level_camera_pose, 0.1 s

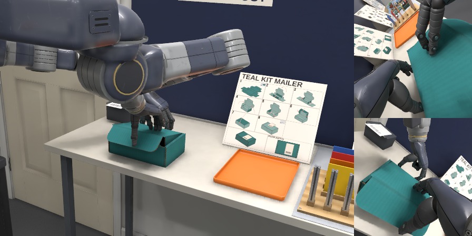R -85 451 1104, 6 99 13, 43 -15 89, 96, tips 15 -10 123, 21 104 125, 4 104 125, -12 103 122, -28 101 104. L -57 485 1249, -1 100 1, -93 -1 37, 80, tips 14 1 124, 24 -94 125, 6 -94 125, -10 -41 66, -21 -39 60. Base. Camera 1344, 2 33 94, 100 -5 0
R479613526506599513543485589096t500500500i500500500m500500500r500500500l500500500 L486621562499600501407499537080t500500500i500500500m500500500r500500500l500500500 B500500500

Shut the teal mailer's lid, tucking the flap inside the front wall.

R478613524508598517543481588096t500498500i500502499m500504500r500503500l500503498 Lm500501500r500501500
